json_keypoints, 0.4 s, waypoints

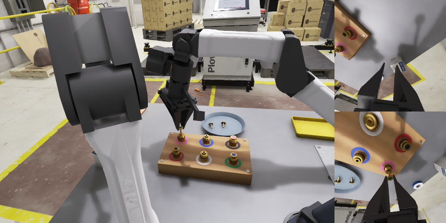R 381 76 92, 21 11 -97, -6 99 10, 16. L 369 267 140, 9 -3 -100, 9 100 -2, 28. Camera -110 317 467, 80 -33 -50, -42 -90 -8
{"right": {"points": [356.4, 62.7, 208.8, 382.5, 57.8, 90.4, 380.2, 93.4, 93.9]}, "left": {"points": [358.0, 270.1, 259.0, 370.9, 290.9, 139.1, 366.5, 242.9, 139.9]}}

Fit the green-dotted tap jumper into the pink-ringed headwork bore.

{"right": {"points": [357.4, 63.7, 203.4, 382.6, 58.4, 85.0, 380.4, 92.8, 88.0]}, "left": {"points": [358.0, 269.9, 259.0, 370.8, 290.8, 139.0, 366.4, 242.9, 139.9]}}
